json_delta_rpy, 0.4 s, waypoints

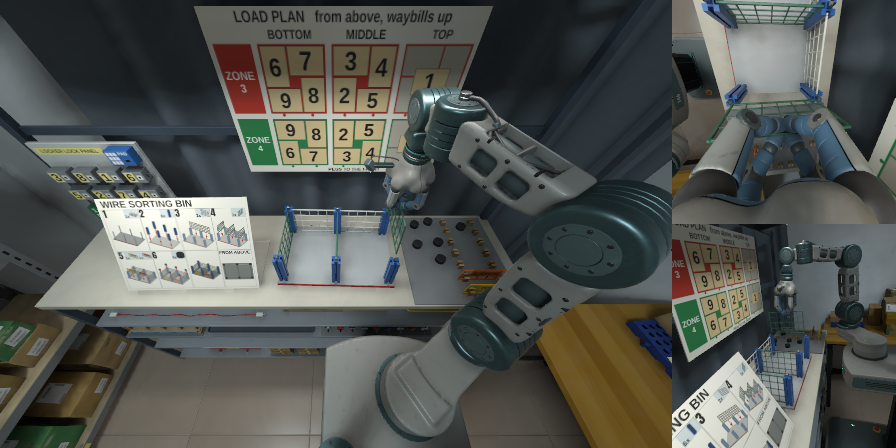R 463 3 1123, 12 0 -99, 70 -71 8, 0, tips 0 -8 154, 9 0 155, 0 10 156, -9 0 155. Base. Camera 18 165 1553, 65 2 -76, 2 -100 0

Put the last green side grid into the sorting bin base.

{"arm": {"position": {"x": -2.3, "y": 0.1, "z": -9.0}, "rotation": {"roll": 0.0, "pitch": 0.0, "yaw": 0.5}, "thumb": {"thumb_x": 1.0, "thumb_y": 10.9, "thumb_z": -7.0}, "index": {"index_x": -14.0, "index_y": 2.0, "index_z": -8.1}, "middle": {"middle_x": 2.0, "middle_y": -16.2, "middle_z": -10.2}, "ring": {"ring_x": 8.2, "ring_y": 2.0, "ring_z": -4.6}}}
